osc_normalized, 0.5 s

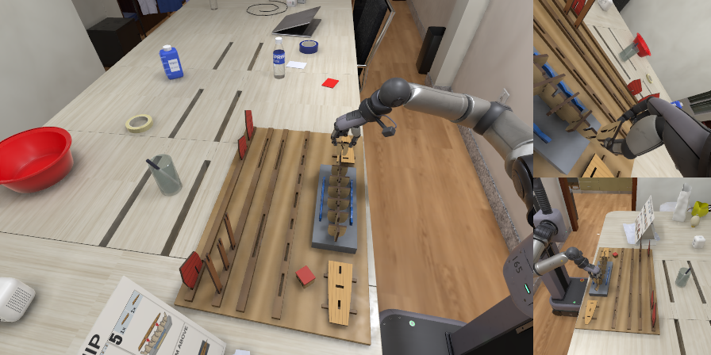R 432 -380 160, 0 -9 -100, 100 -2 0, 18, tips 13 18 104, 12 60 105, 5 37 53, -9 37 47. Base. Camera 495 294 711, 17 -67 -73, -98 -20 -5

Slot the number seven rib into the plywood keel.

[-0.002, -0.007, -0.008, 0.001, -0.001, 0.008, 0.93, 0.004, 0.016, -0.004, 0.006, -0.019, -0.003, 0.000, 0.000, 0.000, 0.000, -0.007, 0.007, 0.000, 0.000, 0.000]
